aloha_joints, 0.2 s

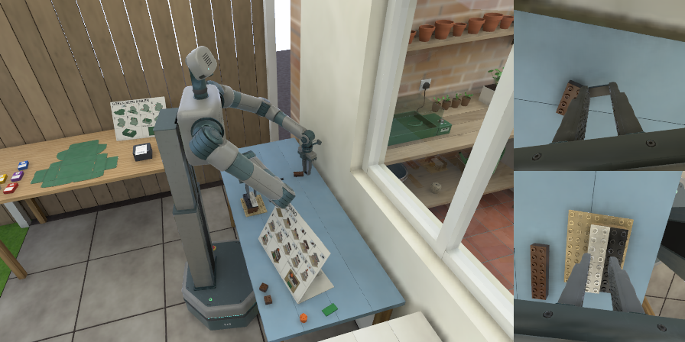R joints 45 5 -107 117 -139 95 17, 234 71 99, 0 0 -100, -99 -17 0, 28. L joints 50 39 -79 81 61 -71 72, 597 294 56, 1 0 -100, 47 -88 0, 31. Torso joints 888. Base. Camera 238 -1368 1358, 2 80 -60, 99 -7 -7
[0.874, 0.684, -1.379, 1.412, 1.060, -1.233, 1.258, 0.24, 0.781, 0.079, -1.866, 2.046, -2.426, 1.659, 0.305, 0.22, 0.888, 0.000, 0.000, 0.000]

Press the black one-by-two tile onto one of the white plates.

[0.850, 0.730, -1.425, 1.688, 0.990, -1.301, 1.436, 0.00, 0.808, 0.265, -1.899, 2.205, -2.466, 1.637, 0.303, 0.40, 0.889, 0.000, 0.000, 0.000]
